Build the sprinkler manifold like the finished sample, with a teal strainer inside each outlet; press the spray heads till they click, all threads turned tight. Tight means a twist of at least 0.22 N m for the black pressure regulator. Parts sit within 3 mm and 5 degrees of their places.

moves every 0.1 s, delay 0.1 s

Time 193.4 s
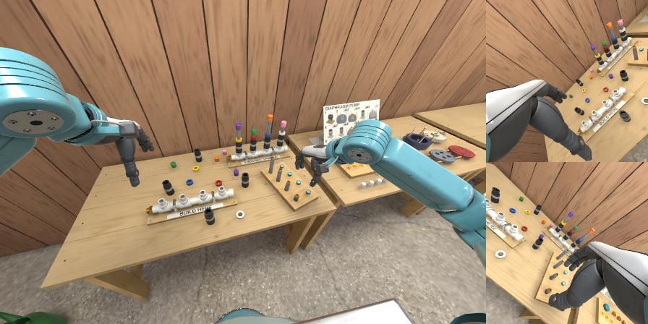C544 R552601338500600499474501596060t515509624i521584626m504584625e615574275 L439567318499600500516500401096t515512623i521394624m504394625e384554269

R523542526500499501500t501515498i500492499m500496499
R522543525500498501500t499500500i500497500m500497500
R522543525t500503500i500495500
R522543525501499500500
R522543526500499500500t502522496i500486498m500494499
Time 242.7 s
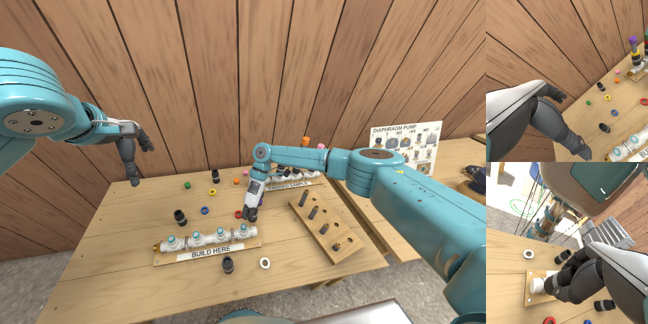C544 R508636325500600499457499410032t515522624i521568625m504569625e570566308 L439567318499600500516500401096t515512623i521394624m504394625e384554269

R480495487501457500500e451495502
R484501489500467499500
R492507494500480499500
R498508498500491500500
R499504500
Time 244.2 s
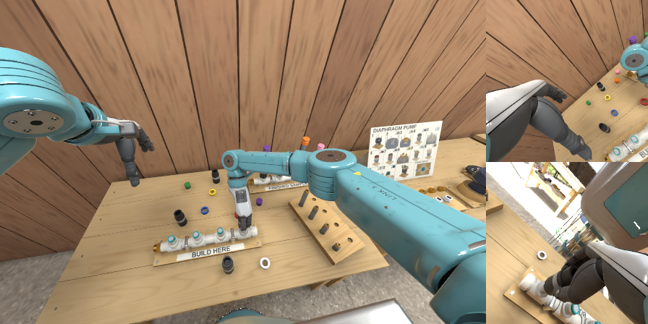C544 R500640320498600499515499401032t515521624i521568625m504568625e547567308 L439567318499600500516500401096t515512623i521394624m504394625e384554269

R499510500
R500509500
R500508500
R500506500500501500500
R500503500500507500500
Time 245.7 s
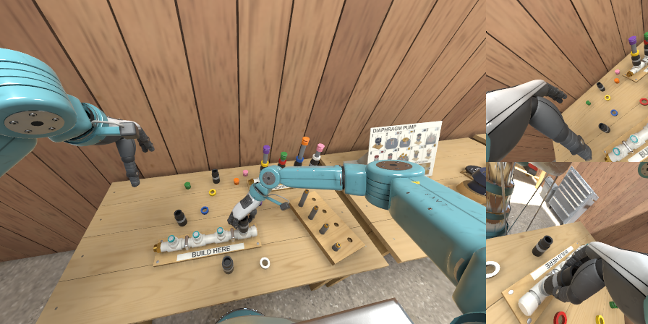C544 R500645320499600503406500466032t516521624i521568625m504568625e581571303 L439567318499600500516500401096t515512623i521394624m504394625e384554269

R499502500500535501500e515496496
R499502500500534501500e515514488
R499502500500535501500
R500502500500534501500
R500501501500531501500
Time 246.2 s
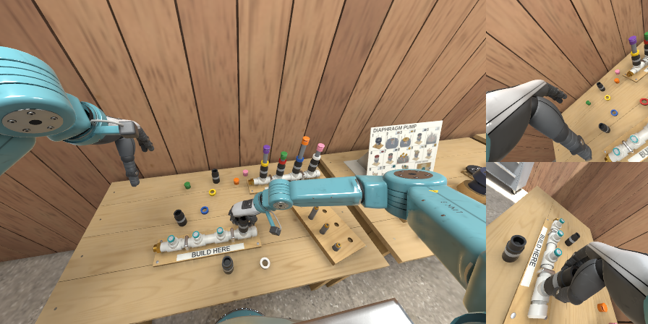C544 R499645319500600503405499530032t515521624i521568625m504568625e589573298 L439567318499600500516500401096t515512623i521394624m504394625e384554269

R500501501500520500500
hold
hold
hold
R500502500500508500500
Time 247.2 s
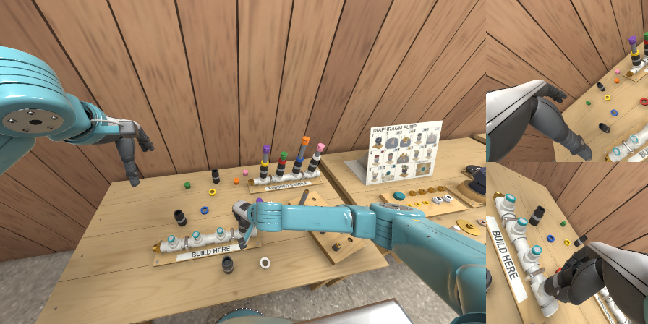C544 R499645320502600502454499589032t514521624i521568625m504568625e584590289 L439567318499600500516500401096t515512623i521394624m504394625e384554269

R499502501501556500500
R500502501501554500500e447522486
R499501500501545500500
R499501500500534500500t505514497
R499502499500519500500
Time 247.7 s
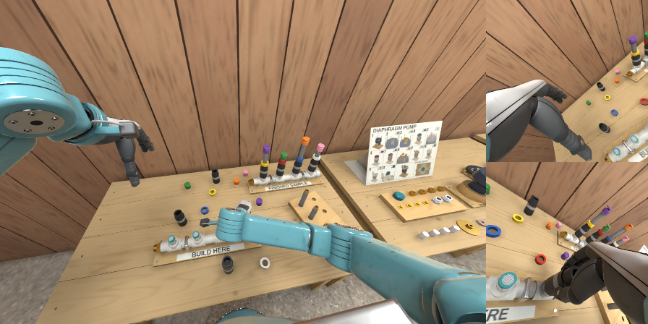C544 R499645321503600501542498591032t513521624i521567625m504569625e560603282 L439567318499600500516500401096t515512623i521394624m504394625e384554269

hold
hold
hold
R499501500500499502500t502506499i500495499m500497499
R500501500500496503500t499500500i500499500m500499500
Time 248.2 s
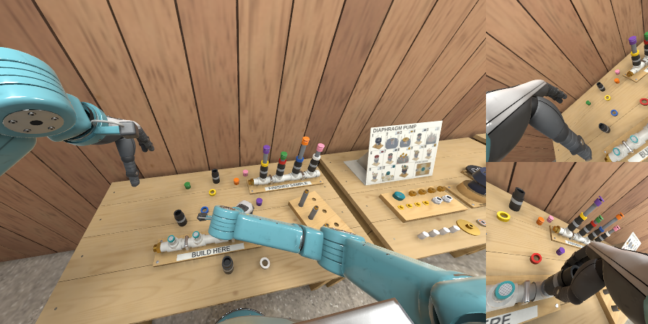C544 R499645320503600500551498586032t515522624i521568625m504569625e555604281 L439567318499600500516500401096t515512623i521394624m504394625e384554269

R500501499500490503500t500499500i500501500m500501500
R499501499500483501500t500499500i500502500m500502500e519495506
R499501499500473500500t500498500i500502500m500503500
R499501500500463500500t500497500i500502500m500503500
R501500499499454500500t500496500i500503500m500503500
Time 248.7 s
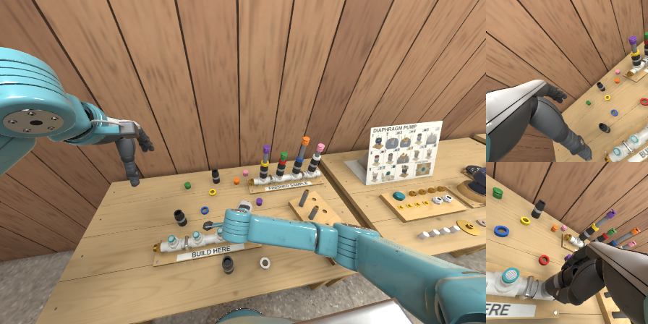C544 R499645320500600501521499598037t514519624i522571625m504572625e564602283 L439567318499600500516500401096t515512623i521394624m504394625e384554269

R501499499499448500500t500498500i500505500m500504500e548474514
R501500499499445500500t501500500
R501500499499445500500
R501499499499445501500e527461518
R501499500499447501500
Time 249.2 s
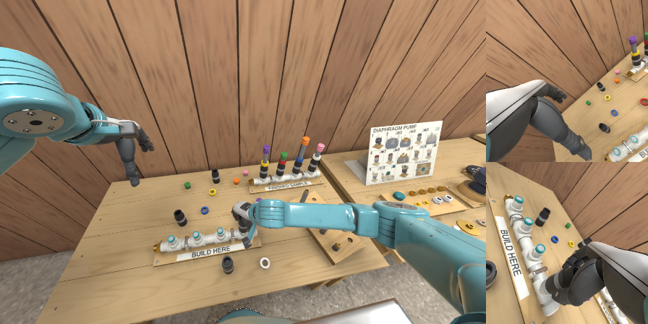C544 R499646319502600500431501573044t515517624i522576625m504576625e586589289 L439567318499600500516500401096t515512623i521394624m504394625e384554269

R501499501499452501500
R501499501499458501500
R501498502500462501500
R500499502500465500500
R500499502500467500500
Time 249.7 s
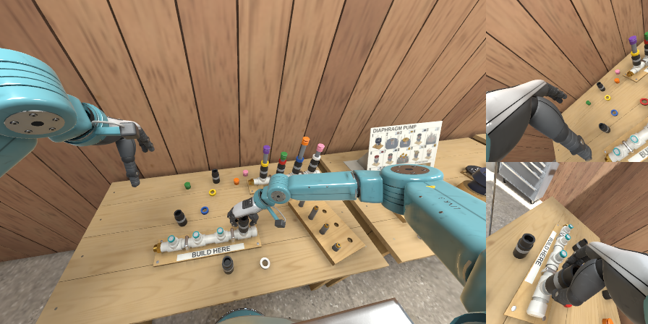C544 R500646319501600501400501500044t515517624i522576625m504576625e588571300 L439567318499600500516500401096t515512623i521394624m504394625e384554269

R500499500500471500500
R500499499500482501500
R499500499
hold
R500500500
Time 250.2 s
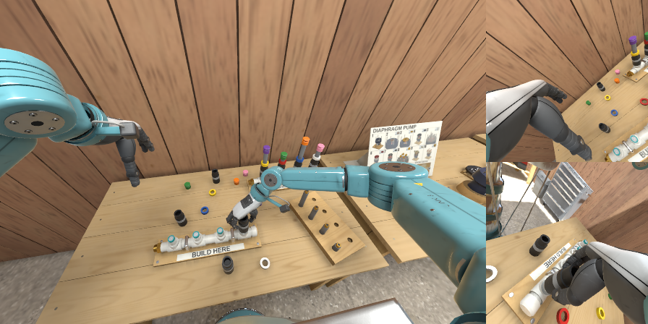C544 R500645320500600501406500467044t515517624i522576625m504576625e582572302 L439567318499600500516500401096t515512623i521394624m504394625e384554269

hold
R500500500e501509496
Re502520490
Re501525487
Re499525486
Re497525485
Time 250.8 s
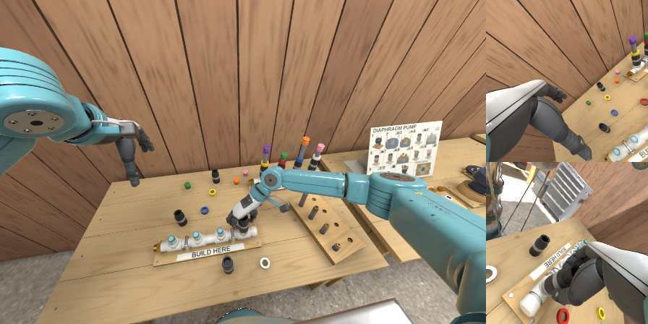C544 R500645320500600501406500467044t515517624i522576625m504576625e583578299 L439567318499600500516500401096t515512623i521394624m504394625e384554269

Re495525485
Re493524485
Re491524484
Re489523483
Re487523483
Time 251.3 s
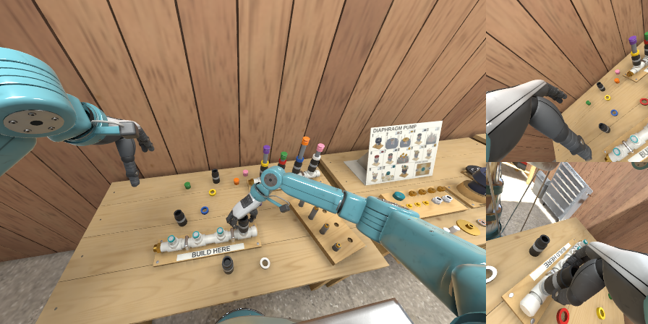C544 R500645320500600501406500467044t515517624i522576625m504576625e580591290 L439567318499600500516500401096t515512623i521394624m504394625e384554269

Re484522483
Re487516487
hold
hold
R500500500500500499500
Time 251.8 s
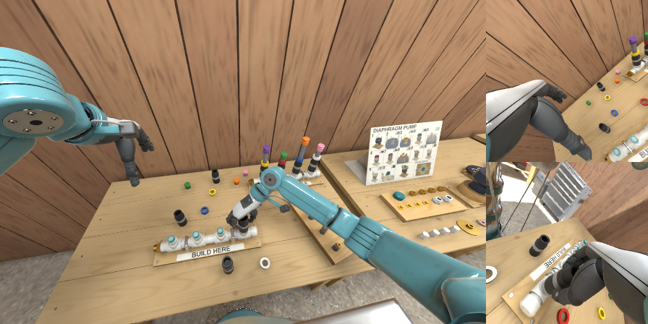C544 R500645319500600500405500467044t515517624i522576625m504576625e574600283 L439567318499600500516500401096t515512623i521394624m504394625e384554269

hold
R500500500t500502500i499498500m500498500
R500499500500501500500t500505500i499495500m500495500
R501499499500502500500i500495500
R501500499499503500500t500504500i500495500m500495500
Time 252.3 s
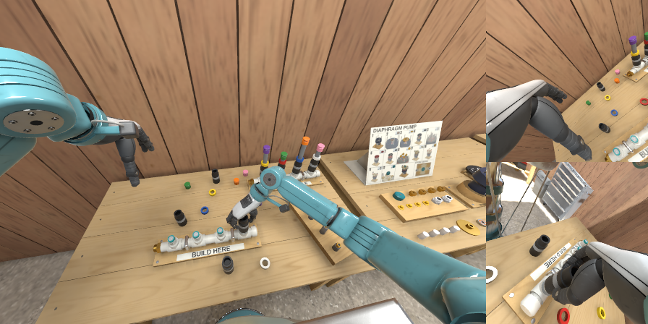C544 R500645319500600500405501468040t515519624i521574625m504574625e574600283 L439567318499600500516500401096t515512623i521394624m504394625e384554269

R500500500499504500500t500499500i500495500m500495500
R500500500500510500500t500499500i500499500m500499500
R500501500501518500500t501505499i500497499m500499499
R500501500500533500500t501511498i500494498m500498499
R500500500500547500500t501513498i500492498m500496499e509519465
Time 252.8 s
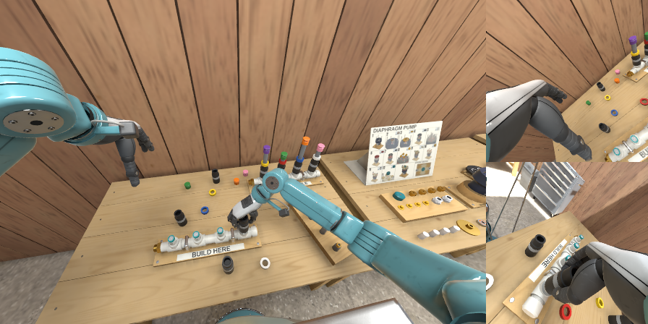C544 R500645319500600500401501483035t515521624i521570626m504571625e577602280 L439567318499600500516500401096t515512623i521394624m504394625e384554269

R499500500500555500500
R499500500500557500500i499491498m500495499
R499500501501557500500e471525456
R499500501501557500500t502511498e461521460
R500500501500557499500e465511480
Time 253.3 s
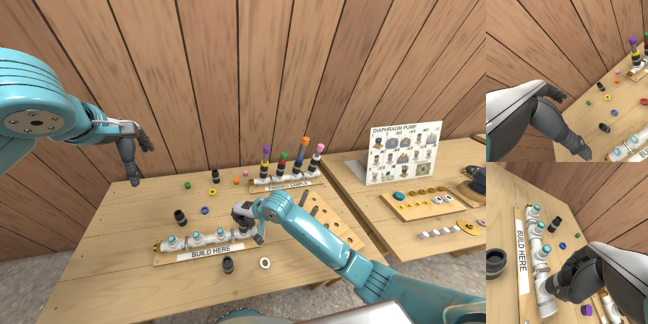C544 R499645319500600500430500571032t515523624i521570625m504570625e572613260 L439567318499600500516500401096t515512623i521394624m504394625e384554269

R500500501500556499500e472502503
R500500501501548500500e476498512
R500500500501536500500
R500500500500521500500
hold
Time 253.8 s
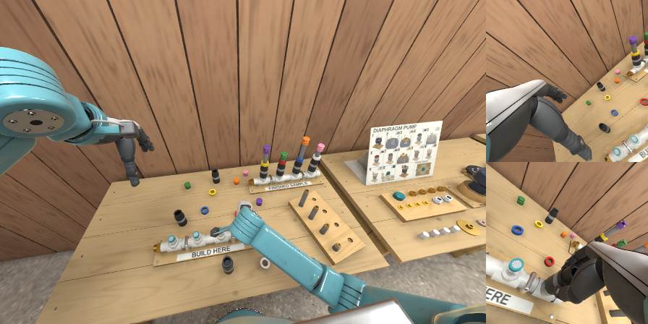C544 R499645320500600500513500599032t515523624i521570625m504570625e557615257 L439567318499600500516500401096t515512623i521394624m504394625e384554269

hold
R500500500500498499500t500510498i499492498
R500500500500496499500t500504499i500497499m500498499
R500500499500490500500t500499500i500501500m500501500
R501500499500483500500t500499500i500501500
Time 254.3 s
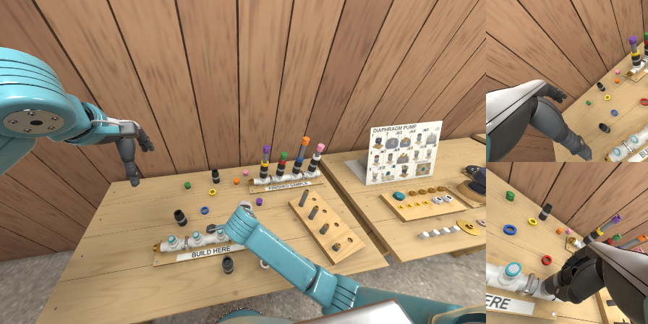C544 R499645320500600500517500599033t516522624i521570625m504570625e555615257 L439567318499600500516500401096t515512623i521394624m504394625e384554269

R500500499500473500500t500498500i500502500m500502500e531496510
R500500500500463501500t500498500i500502500m500503500
R500500500499455501500t500496500i500503500m500504500
R500500499499449500500i500503500m500504500
R501499499500446500500
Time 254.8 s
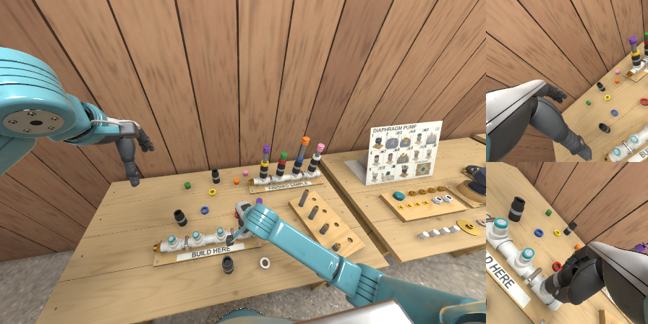C544 R499645320501600500462500593039t516519624i521574625m503574625e572612263 L439567318499600500516500401096t515512623i521394624m504394625e384554269

R501500500500446501500
R501500500499447501500i500501500
R501499501499448501500t499500500m501500500
R501499501499448501500
R501499501499447501500
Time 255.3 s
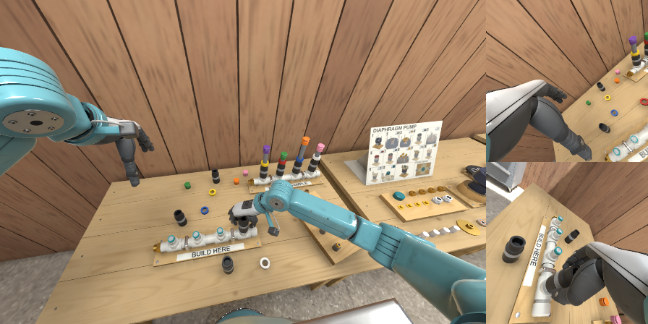C544 R500645319501600500402501520044t516517624i521576625m504577625e585597281 L439567318499600500516500401096t515512623i521394624m504394625e384554269

R500499501499446500500
R500499501499446500500
R500499501500446500500
R500499501500446501500
R500499501500446500500
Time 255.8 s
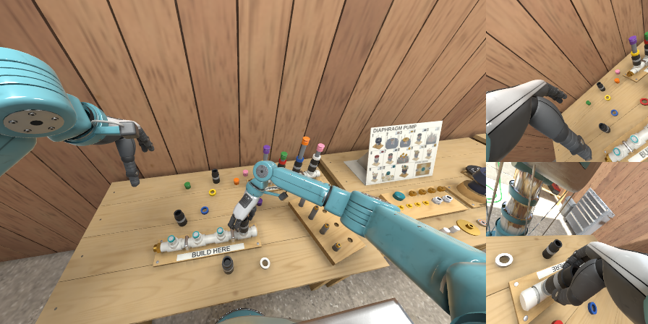C544 R501645319500600500429500430044t515517624i521576625m504577625e570588296 L439567318499600500516500401096t515512623i521394624m504394625e384554269

R500500501500446500500
R500500501500446499500
R499500501501447499500e456482504
R499500500501456500500
R500500501500468500500e481489501
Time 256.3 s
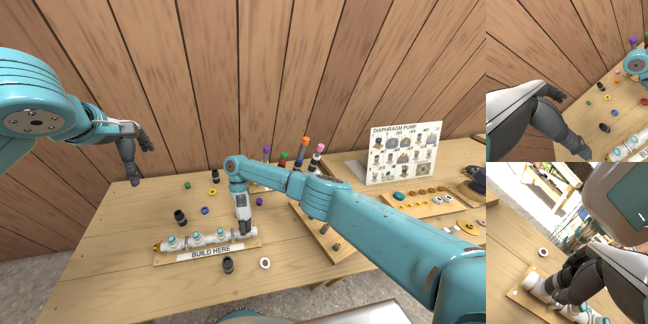C544 R500645320500600500520500402044t515517624i521576625m504577625e544579302 L439567318499600500516500401096t515512623i521394624m504394625e384554269

R500500501500483499500
R500500501501494499500
hold
hold
R500501499500502501500t500503500i500497500m500497500
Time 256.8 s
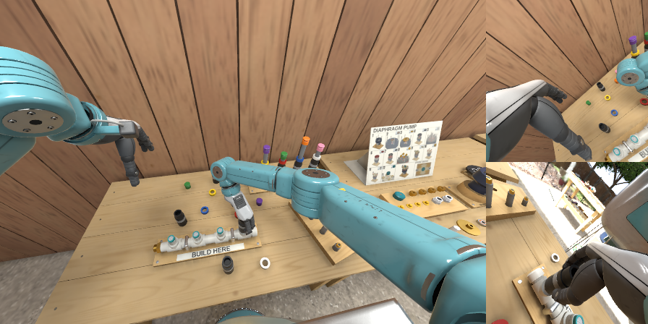C544 R500645320500600500548500413044t515517624i521576625m504577625e539576302 L439567318499600500516500401096t515512623i521394624m504394625e384554269

R500501499500503501500t500505500i500495500m500495500
R500500499500503500500m500495500
R500500499500504500500t500504500i500495500m500495500
R500500499500511500500t500499500i500495500m500495500
R500500499500521500500i500495500m500495500
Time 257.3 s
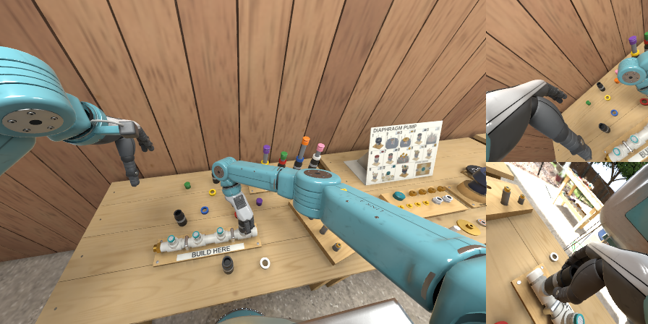C544 R500645320500600500544500410035t515521624i521571625m504571625e540576302 L439567318499600500516500401096t515512623i521394624m504394625e384554269

R501501500500537500500t501504500i500499500m500499500
R500501500500550500500t501510499i499497499m500499499
R500500500500556500500t502515497i499494498m500498498
R500500499500557501500i499493498m500496498e555515491
R500500499500558501500t501514497i500491498m500494498
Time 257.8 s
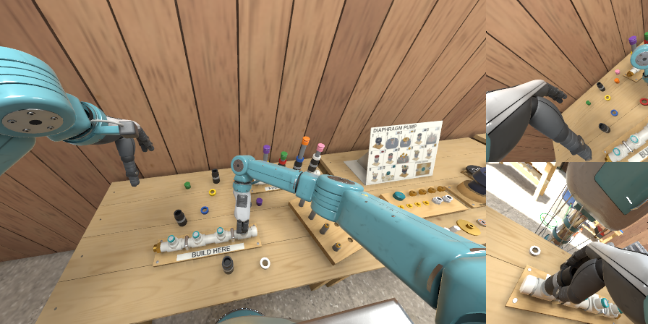C544 R500645319500600501474501403033t515522624i521569625m504570625e556582301 L439567318499600500516500401096t515512623i521394624m504394625e384554269

R500500499499558500500
R500500499499557500500
R500500499500557500500i499491498
R500500499500555501500
R499500499500553501500
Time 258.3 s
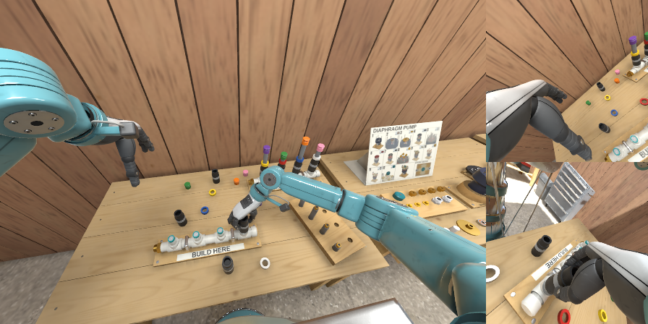C544 R500645319501600500403501475032t514523624i522569625m504570625e582590291 L439567318499600500516500401096t515512623i521394624m504394625e384554269

R499500500500553500500e510523470
R499500500500555500500t504513498
R499500500501557500500
R500500500501558499500
R500500500500558499500
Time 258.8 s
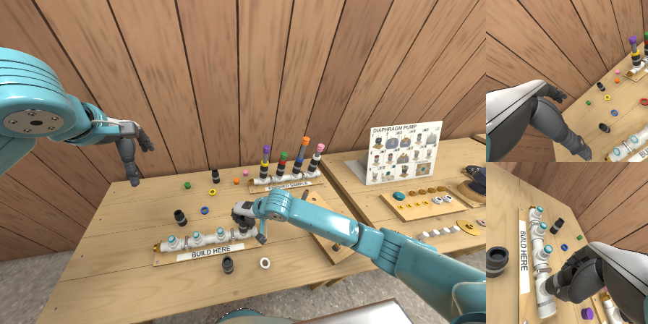C544 R500645319499600499427500568032t514523624i521569625m504570625e585602275 L439567318499600500516500401096t515512623i521394624m504394625e384554269

R500500500500558499500
R500500500500559499500
R500500500500557499500e439510485
R500500499500546498500
R500499499500533498500t500513497
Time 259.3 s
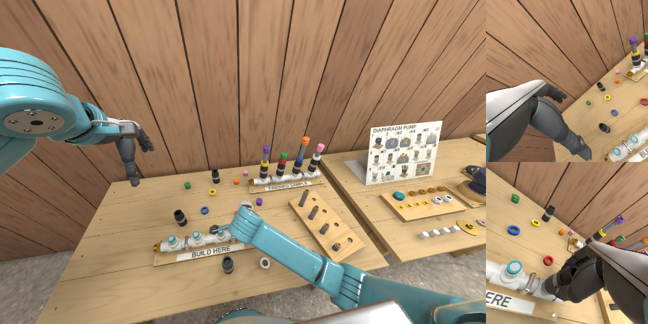C544 R500646320498600499523501597032t516523625i521570625m504570625e558614262 L439567318499600500516500401096t515512623i521394624m504394625e384554269

R499499499500518499500
hold
R500499499500501499500
hold
Rt500510498i499493498m500496499
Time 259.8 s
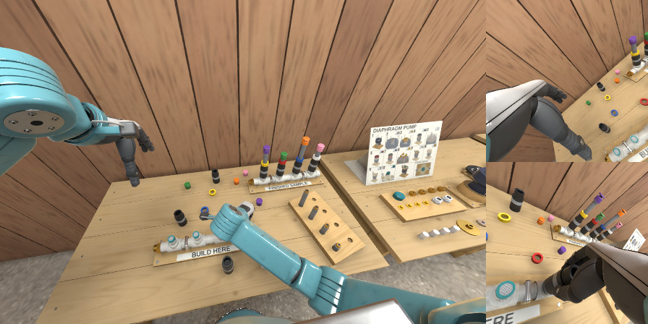C544 R500646320499600500552501585032t516523625i521570625m504570625e548614261 L439567318499600500516500401096t515512623i521394624m504394625e384554269

R500499499500498499500t500503500i500498500m500499500
R500499499500496500500t500499500i500501500m500501500
R499499499500490500500t500499500i500501500m500501500
R499500499500482500500t500498500i500502500m500502500
R500500499500472500500t500498500i500502500m500502500
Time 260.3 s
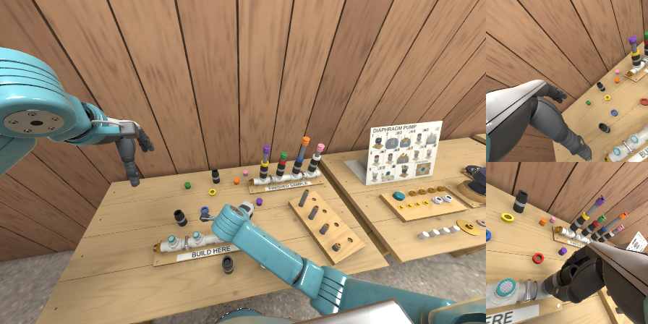C544 R500645320499600500546500589035t516521625i521572626m504571626e550614261 L439567318499600500516500401096t515512623i521394624m504394625e384554269

R500500499500464500500t500495500i500505500m500505500e540498509
R500500499500456500500t499497500
R500500499500451500500i500502500
R500500499500449500500
R500500499500448500500e545474527
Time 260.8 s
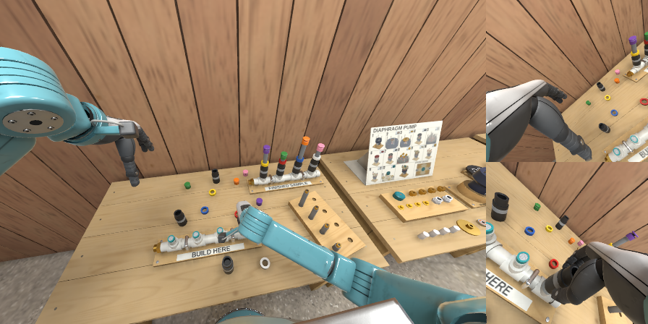C544 R499645319500600500479500598044t515517625i521577626m504576626e571611265 L439567318499600500516500401096t515512623i521394624m504394625e384554269

R501500500499448500500
R502499501499449501500
R501499501499450501500
R501499501500452501500
R501500501500453501500
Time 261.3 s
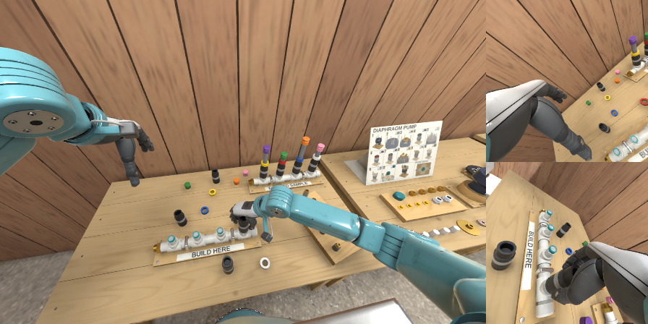C544 R500645319501600500408501540044t515517625i521576626m504577626e588596281 L439567318499600500516500401096t515512623i521394624m504394625e384554269

R501500501499452500500
R500499501499450500500
R500499501500449500500
R500499501500448501500
R500499501500448500500
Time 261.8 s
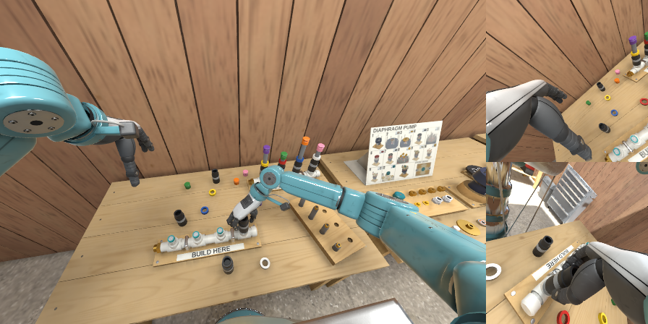C544 R500645319500600500412500453044t515517625i521576626m504577626e578587294 L439567318499600500516500401096t515512623i521394624m504394625e384554269

R500500500500448500500
R500500500500450500500
R500499501500458500500
R500500501501468499500
R500500500501482499500
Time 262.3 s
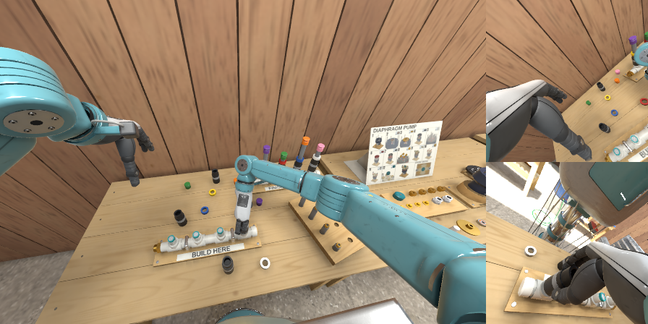C544 R500645319499600499482499402044t515517625i521576626m504577626e554581302 L439567318499600500516500401096t515512623i521394624m504394625e384554269

R500500500
hold
hold
R500501500500501500500t500504500i500496500m500496500
R500501501500502500500t500507500i500494500m500494500
R500501501500503500500i500494500m500494500
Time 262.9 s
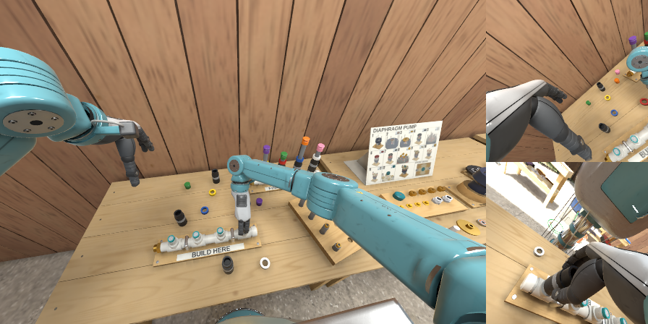C544 R500645319500600500497500400043t515518625i521575626m504576626e550580302 L439567318499600500516500401096t515512623i521394624m504394625e384554269

R500500500500504500500t500501500i500494500m500494500
R500500499500511500500t500501499i500498499m500499499
R500500500500521500500t500507499i499496499m500498499
R500500500500536500500t501513497i499494498
R499500499500549500500t502516497i499492498m500496499e548513490
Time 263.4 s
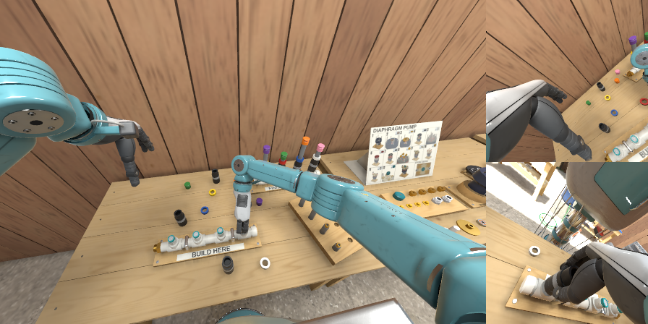C544 R500645320500600500479500402034t514521625i522570625m504570625e554581302 L439567318499600500516500401096t515512623i521394624m504394625e384554269

R499500499500555500500i500491498
R499500499500555500500
R499500499500555500500
R499500500500555500500i499491498
R499500500500554501500
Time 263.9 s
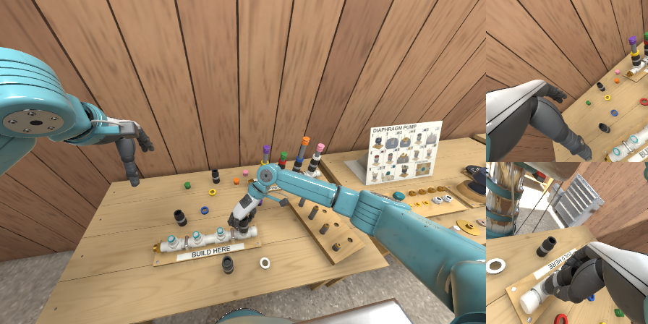C544 R500645319501600501408501461032t515523624i522569625m504570625e579588293 L439567318499600500516500401096t515512623i521394624m504394625e384554269

R499500500500552501500
R499500500500551501500
R499500500500552500500
R499500500500554500500
R499500501500556500500
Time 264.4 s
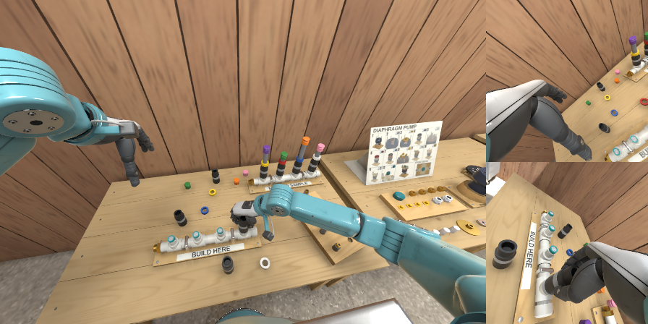C544 R500645319500600500415500553032t514523624i522570625m504570625e587597280 L439567318499600500516500401096t515512623i521394624m504394625e384554269

R499500501500557500500
R499500501500557499500
R500500501500556499500
R500500501500555499500
R500500501500547499500e450504492
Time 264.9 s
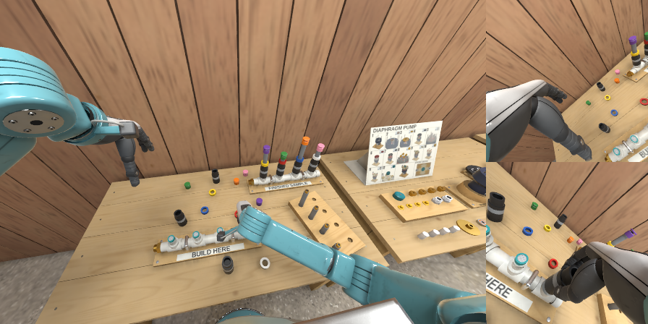C544 R499645320499600500501500600032t515523625i522570625m504570625e565612265 L439567318499600500516500401096t515512623i521394624m504394625e384554269

R500500500500534499500
R500500500500519499500
hold
hold
R500499500500498500500t502511498i499493499
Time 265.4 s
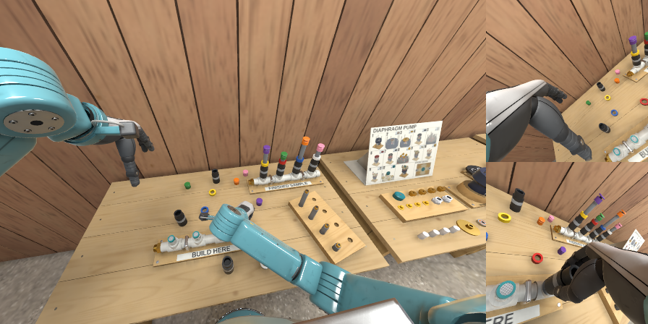C544 R500646320500600500552500585032t515523625i522570625m504570625e549613263 L439567318499600500516500401096t515512623i521394624m504394625e384554269

R500499500500496500500t501504499i500497499m500499499
R500500499500490500500t500499500i500501500m500501500
R500500499500483500500i500501500
R500500499500473500500t499498500i500502500m500502500
R500500500499464500500t499498500i500502500m500503500
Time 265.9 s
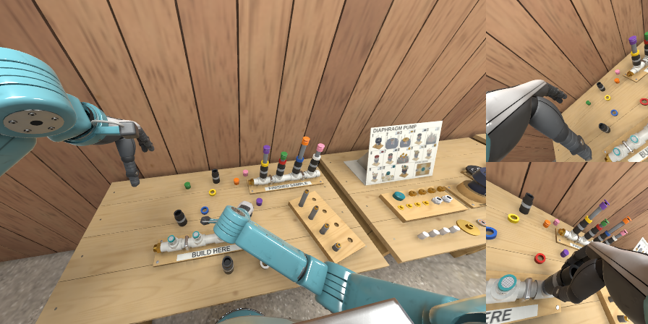C544 R500645320500600501539500592035t515521625i522571626m504571625e553613263 L439567318499600500516500401096t515512623i521394624m504394625e384554269

R500500499499456500500t499495500i500505500m500505500e547491514
R500500499500451500500t500496500i500504500
R500500499500448500500t500498500
R500500499499447501500
R501499499499448501500
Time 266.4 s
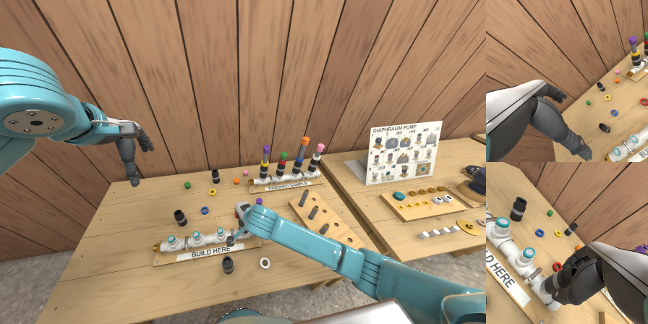C544 R499646319501600500460500592044t515517625i522576626m504577625e576608270 L439567318499600500516500401096t515512623i521394624m504394625e384554269

R501500500499449501500
R501500500499450501500
R501499501499453501500
R501499502500454500500
R501499502500454500500
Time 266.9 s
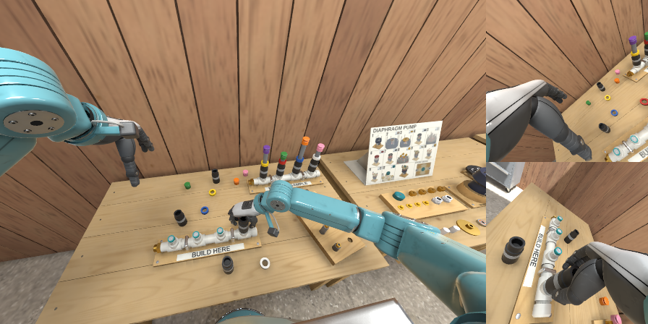C544 R500645319501600500403501522045t515517625i522577626m504577625e588592285 L439567318499600500516500401096t515512623i521394624m504394625e384554269

R501500501499451500500
R500500500499449500500
R500499500499448501500
R500499501500448500500
R500499501500447500500
